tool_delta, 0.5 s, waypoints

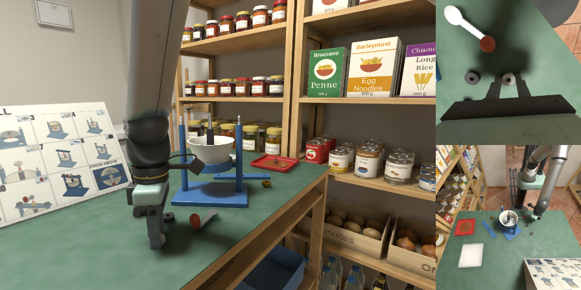R -127 279 413, 1 100 0, 9 0 -100, 31. Base. Camera 292, 0 22 97, 100 2 0

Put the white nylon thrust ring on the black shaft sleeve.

R501499485500500500469 B500500500
